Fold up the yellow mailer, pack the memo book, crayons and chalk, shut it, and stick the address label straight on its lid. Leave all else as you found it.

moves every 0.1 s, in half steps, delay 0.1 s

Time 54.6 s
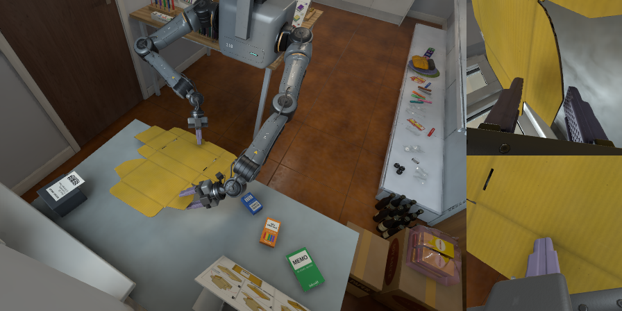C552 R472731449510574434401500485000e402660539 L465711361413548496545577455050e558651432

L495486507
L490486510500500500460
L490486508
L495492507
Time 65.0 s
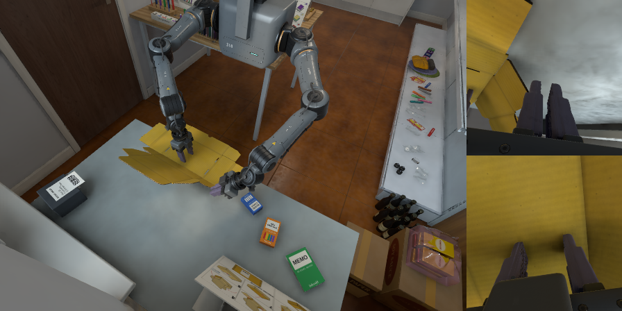C552 R459729427513599493448500414046e430639499 L492721377434574508487500401011e584640427

hold
L498504500500500500494
L489522502
L481534504
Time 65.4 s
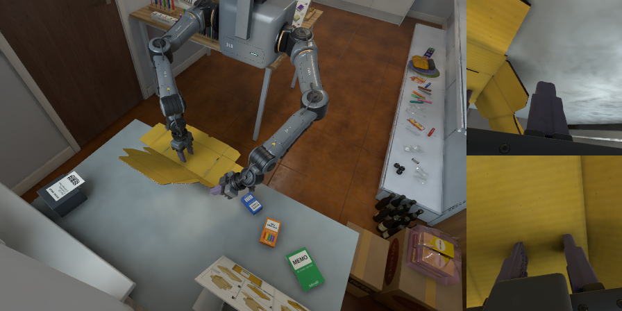C552 R459729427513599493448500414046e430639499 L492722376434574508487500401000e584640427

L476524510500502500500
L478502518
L497474534
L514454552e571470500
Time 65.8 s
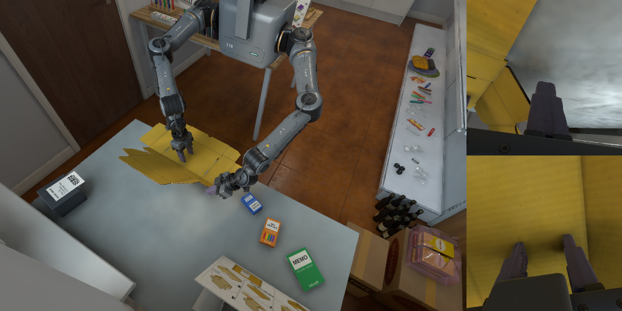C552 R459729427513599493448500414046e430639499 L487725379434574509487500401000e580643427

L509454567e567470501
L490460571
L467468567
L448480557
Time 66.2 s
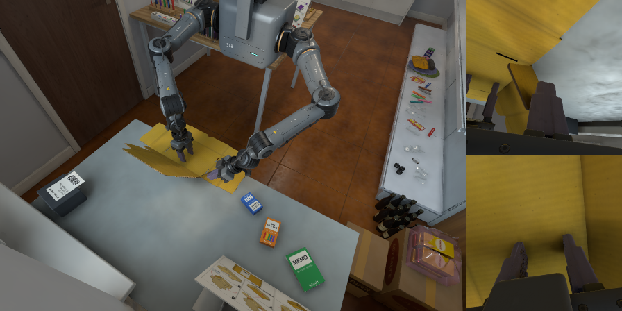C552 R459729427513599493448500414046e430639499 L487715394434574508487500401000e593638427

L433496542
L433510530
L458510516
L499502506500498500500
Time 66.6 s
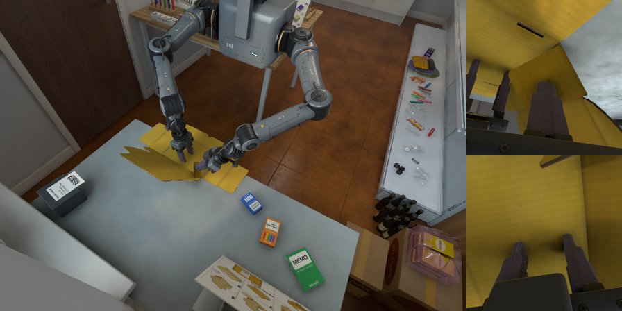C552 R459729427513599493448500414046e430639499 L475715402434574509487500401000e586640427

L549494499499490504500
L587492501499482506500e603498516
L606490502498480508500e615492525
L600488509498480510500
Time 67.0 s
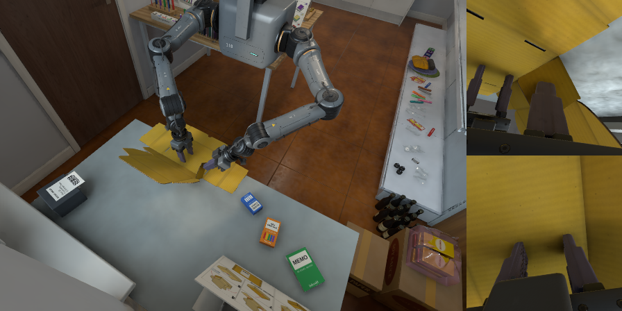C552 R459729427513599492448500414046e430640499 L486714402431572502496499400000e597640428

L583496533498478510500
L566504558498478510500
L546510578498478508500
L531516590498480508500
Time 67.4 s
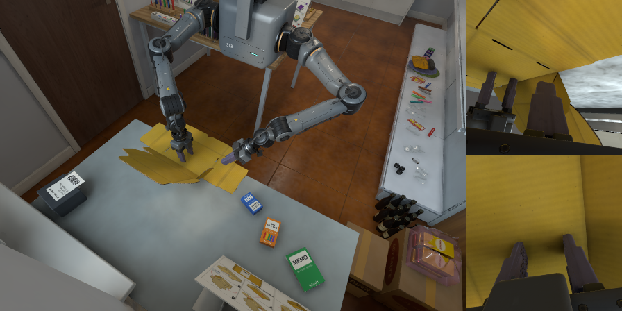C552 R459729427513599492448500414046e430639499 L502713409427568490511497401000e620640437

L524518594498480508500
L524518594498480508500e533512527
L522518596498480510500
L522518596498480510500
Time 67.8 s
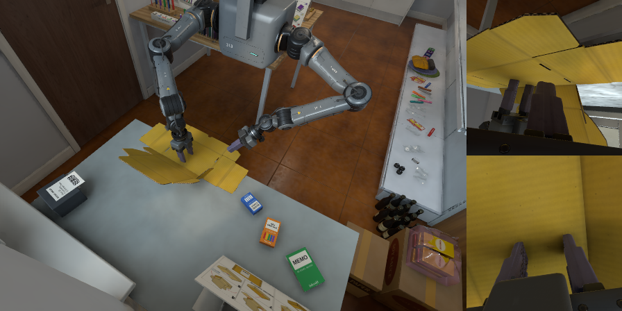C552 R459729427513599492448500414046e430640499 L509717432426562476529497404000e631643444

L518522595498480508500
L509528587498480508500
L482546570498480510500
L459562553496478509500
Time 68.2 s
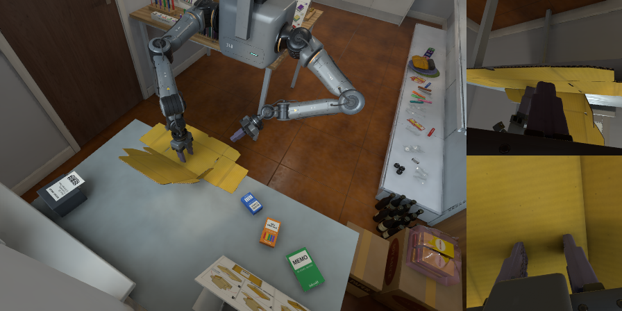C552 R459729427513599492448500414046e430640499 L511722452427558464543499410000e632653449

L442568536497480507500e404622514
L434566516499484506500
L426556482
L432538464498496502500
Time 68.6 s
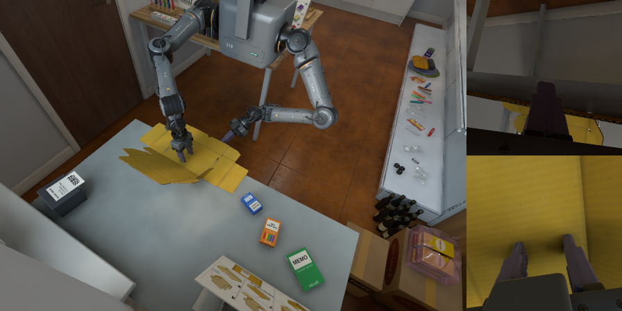C552 R459729427513599492448500414046e430639499 L500735458429554455554500416000e614677452

L464488477
L494444499e503482484
L502426498e510472480
L494424487e508470479
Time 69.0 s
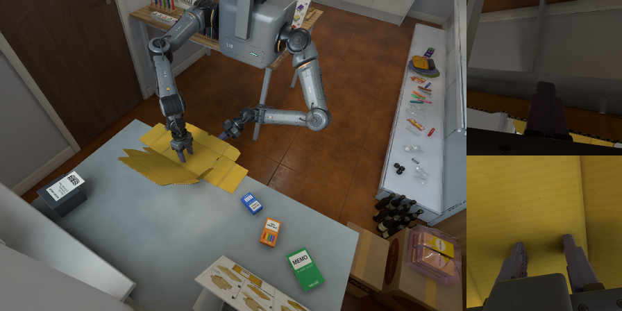C552 R459729426513599492448500414046e430640499 L492733454429553453555500417000e607679450

L483430474502500498500
L475442462505502495500
L467456449505502493500
L462474442506500491500
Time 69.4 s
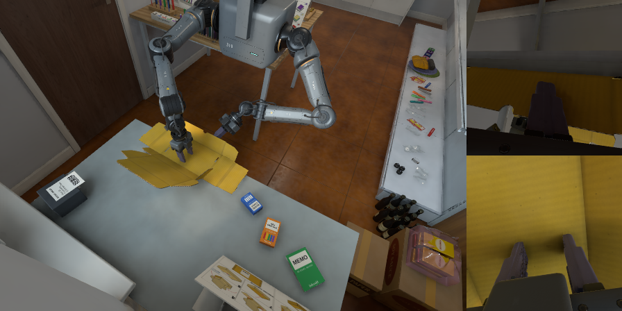C552 R459729426514599493449501414046e431639499 L488720448431557455555500416000e608671444

L461498439506500491500
L464514442506500489500
L479514463505500493500e472496488
L494504487
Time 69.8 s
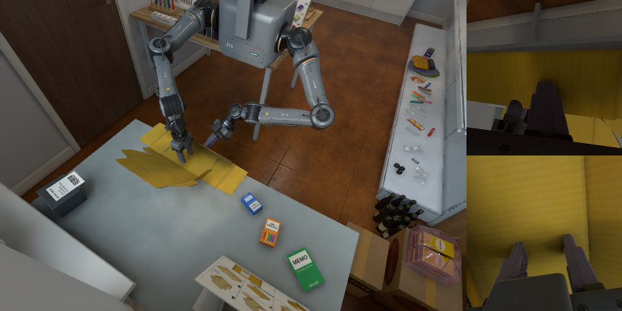C552 R459729426513599492448500414046e430639499 L480719436436564458555500416000e603668440

L513492519497500506500
L526484544492500511500
L535494560492500511500
L536508558494498509500
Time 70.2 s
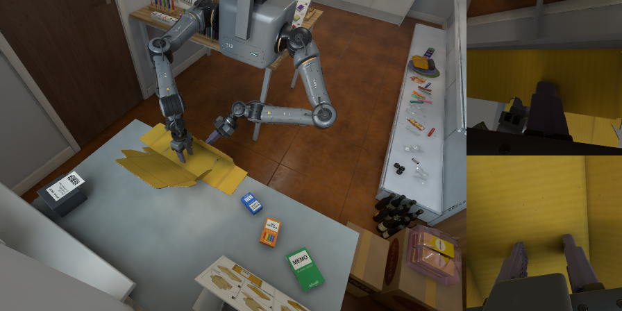C552 R459729426513599492448500414046e430640499 L483717440433560456555500416000e605667441

L524512535497498506500e506512509
L510508512
hold
hold
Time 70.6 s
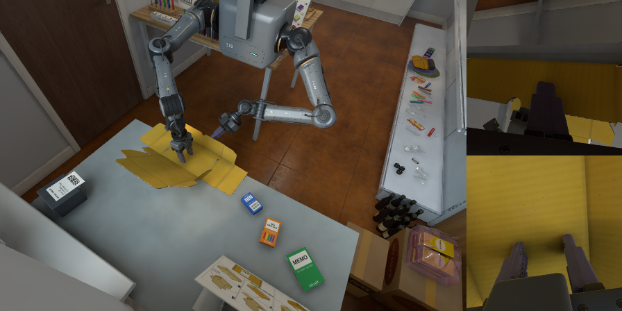C552 R459729426513599492448500414046e430640499 L487718447431556454555500417000e608669443

hold
hold
L501502504
L503502505
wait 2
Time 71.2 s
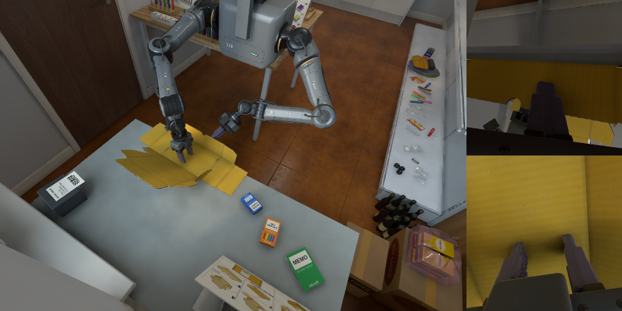C552 R459729426513599492448500414046e430640499 L488718448431556454555500417000e608670443

hold
L538504505501514496500
L572506506504526491500
L589506491505530487500
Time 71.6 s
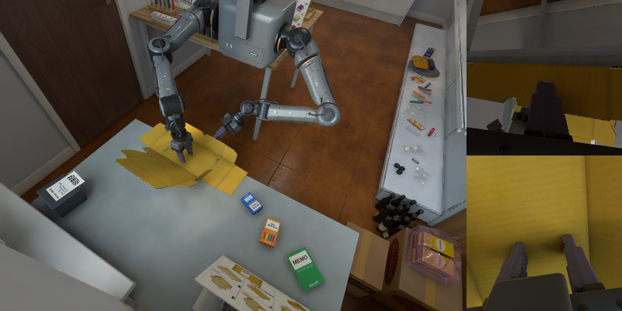C552 R459729426513599492448500414046e430640499 L493719448429557459549499413000e612667443

L582506477505530487500
L578506468507530487500
L573504459507530487500
L552512443507530487500
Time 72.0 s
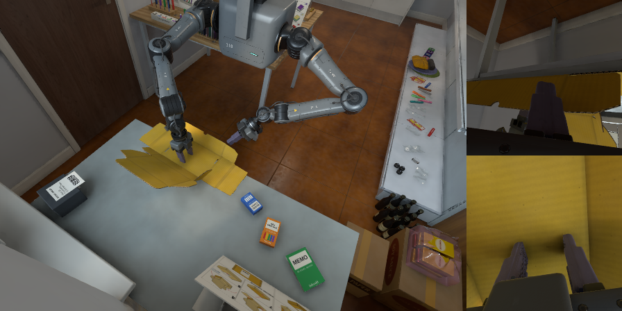C552 R459729426513599492448500414046e430640499 L510719442428565477529499404000e631649447

L526518432506528489500e492470486
L497502430503518493500e476482475
L476482436e468494473
L457478449e459508472
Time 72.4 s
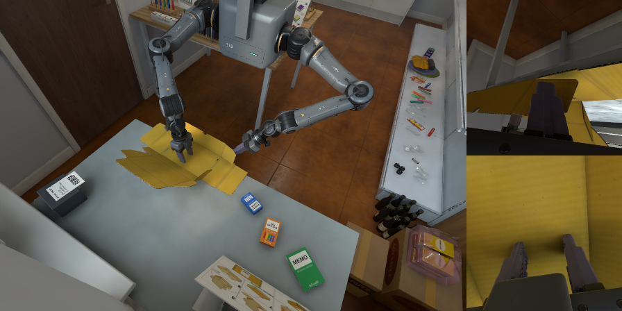C552 R459729426513599492448500414046e430640499 L513720428429570491512500401000e632642445

L443480458e449512468
L436482485e445508467
L434482514
L439490539
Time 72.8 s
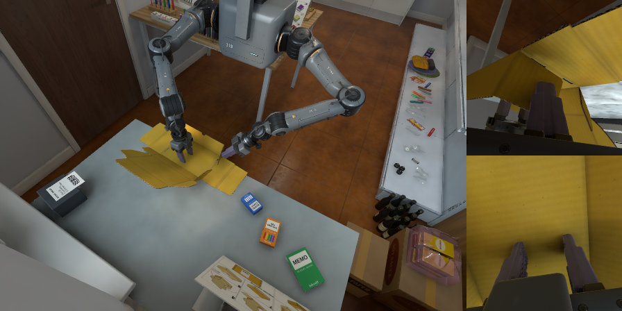C552 R459729426513599492448500414046e430640499 L502716421430571491512500401000e622643439

L448498549500500500500
L471504535
L498504510500498502500
L539504487498490510500
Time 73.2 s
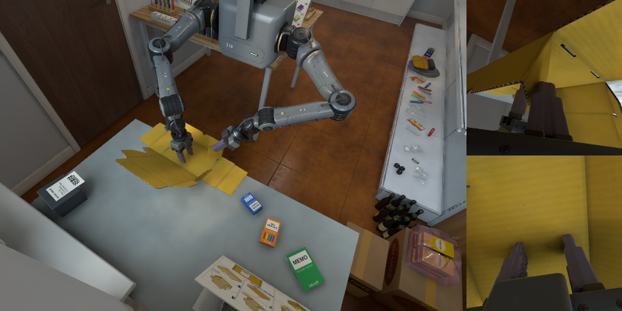C552 R459729426513599492448500414046e430640499 L491715429430571491512500401000e613646435

L576506474495482517500
L596508470492476521500
L595510472491476523500
L592518485493476523500
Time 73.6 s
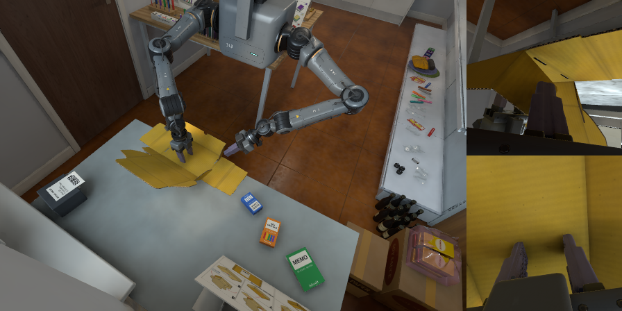C552 R459729426513599492448500414046e430640499 L507716423424561478527498404000e628646443

L591526502493476523500
L587532513491476523500
L579540513492478521500
L547554489495484515500
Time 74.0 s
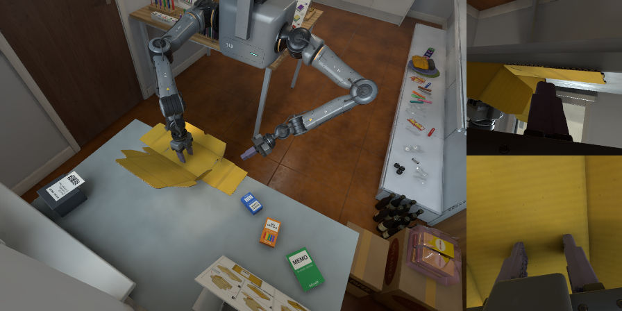C552 R459729426513599492448500414046e430640499 L526722423420546461544499410000e641644455

L510566461497492507500e469542482
L469564449e449550468
L450544454
L464488475502502498500
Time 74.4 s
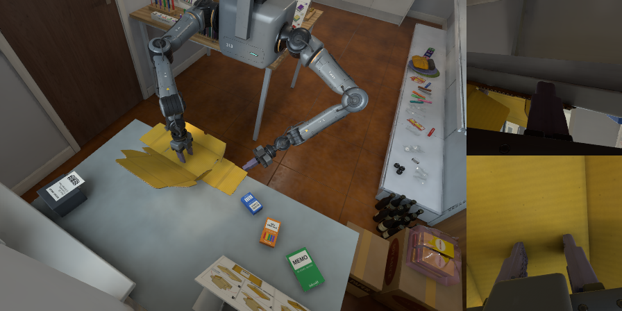C552 R459729426513599492448500414046e430639499 L527734416420541456548500412000e636652453

L491430494503506496500
L495402503503508494500
L481404515503508494500
L462412525503508494500
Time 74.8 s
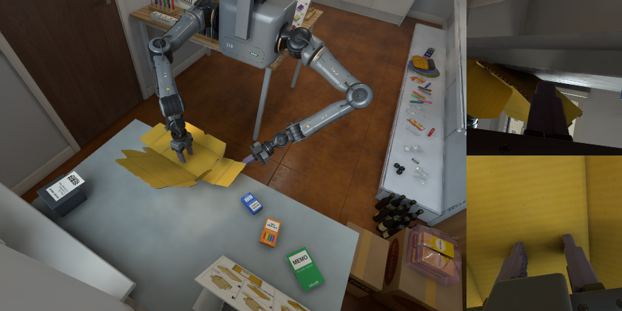C552 R459729426513599492448500414046e430639499 L521721413419544460544500410000e637648452

L450422535501510494500
L439436543501510496500
L430452547503510496500e467502469
L423470552503510494500
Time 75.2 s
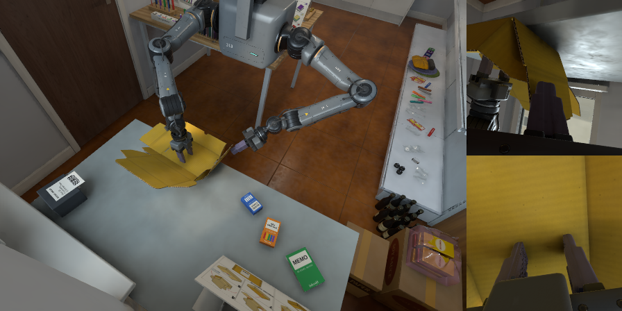C552 R459729426513599492448500414046e430640499 L511706419419547465539500408000e637643450

L420488554503510494500
L420508556503514493500
L427522551504516491500
L455518534
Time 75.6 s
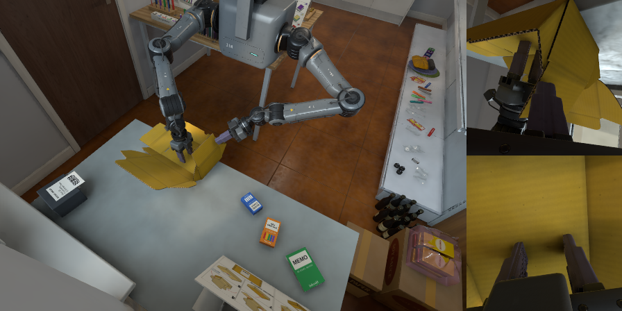C552 R459729426513599492448500414046e430640499 L492704432419552475529500404000e625647442

L488504510
L525488485499494504500
L556480466497488507500e554476527
L572488457496488509500e564470535
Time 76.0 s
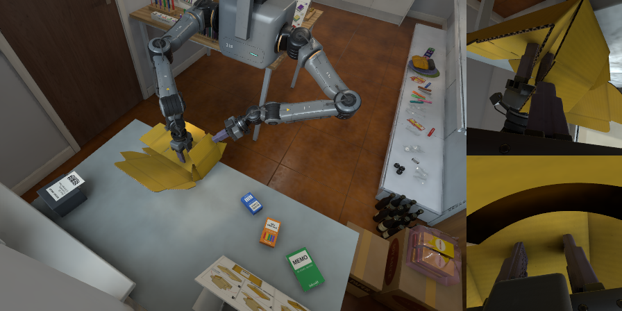C552 R459729426513599492448500414046e430640499 L491703432419552475530500405000e621649440

L574500455498490508500
L572512457499492504500
L570524457499492504500
L565536460497492506500
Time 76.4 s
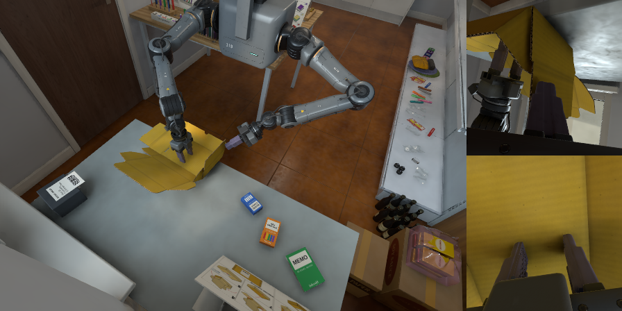C552 R459729426513599492448500414046e430640499 L507704422418548468537500407000e634643447

L560544473497492504500
L557528513
L549504552500500500500
L521484559504510489500
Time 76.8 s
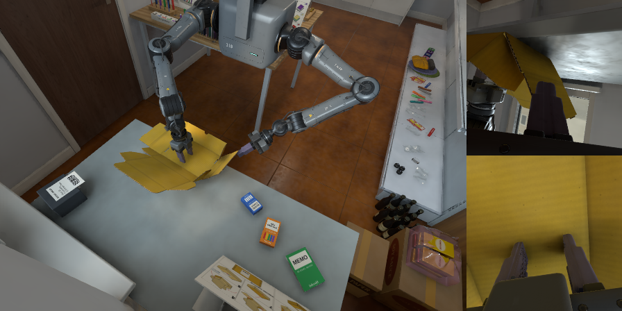C552 R459729426513599492448500414046e430640499 L519710421419546464540500408000e641641454

L491468547509522477500
L472456537510528471500
L471458533510526469500
L482474519506516479500
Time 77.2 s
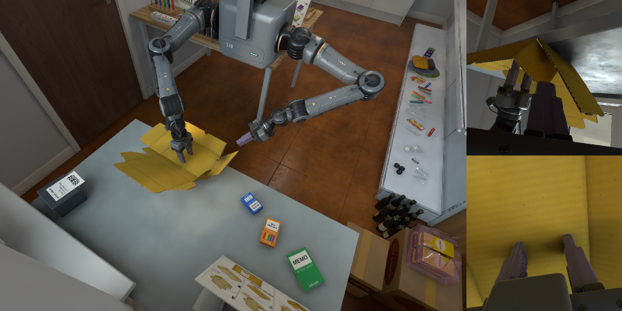C552 R459729426513599492448500414046e430640499 L517703431423560480525500403000e643636455

L495490507
hold
hold
hold
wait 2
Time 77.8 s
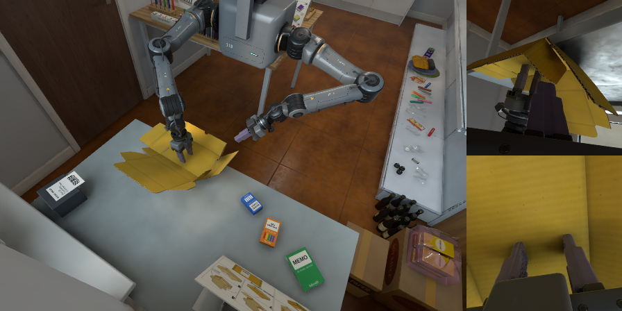C552 R459729426513599492448500414046e430640499 L516700432426565484521500402000e640636451

hold
L500500502
hold
L502500500
hold
R503490507496504497460 L480496508500508492500
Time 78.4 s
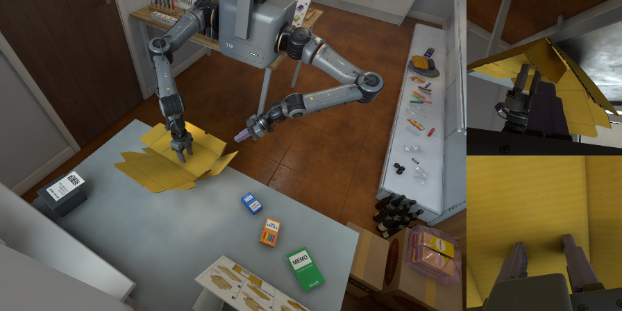C552 R459729426513599492448500414046e430640499 L515700432426565484521500402000e640636451

R503446507491508492460 L439492519496524479500e420510431
R487406504488514488460 L408486521494534468500e370506403
R466396506487516485500 L397484515492536466500e345492405
R448418518485516483465 L401492505493536464540e330482420
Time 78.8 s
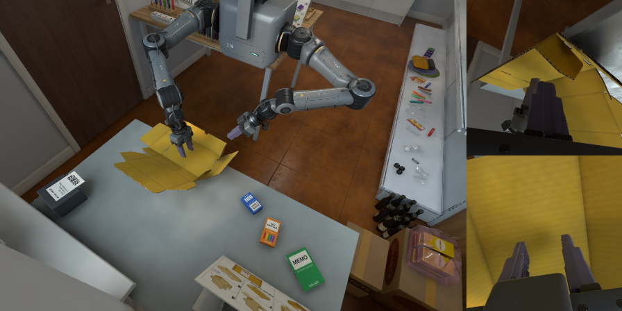C552 R459719427517597486443498418035e422636504 L505699435434575493505496400000e625637439

R428452533485514483500 L410504493493536462540e324474441
R413476540487514485500 L410510480495536464540e330466463
R403486538488514488500 L411516466494536466540
R403490538488514488500 L416520459494536466540
